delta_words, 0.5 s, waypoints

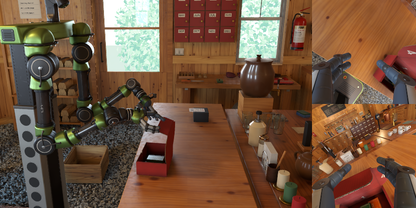R 12 552 1421, 92 29 -28, -36 30 -88, 60, tips 0 -39 145, 12 37 147, -12 39 147. L -20 654 1792, 42 91 0, 41 -20 -89, 60, tips 0 39 145, 12 -38 147, -12 -38 147. Base. Camera 1650, 0 30 95, 100 1 0

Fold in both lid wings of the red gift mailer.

R right 10 up 9 near 88 tipaway 20 cw 9 tipleft 10 open 1t500500500i500500500m500500500 L right 17 up 3 near 9 tipnear 2 ccw 3 tipright 1 open 1t500499500m500500500 B500500500
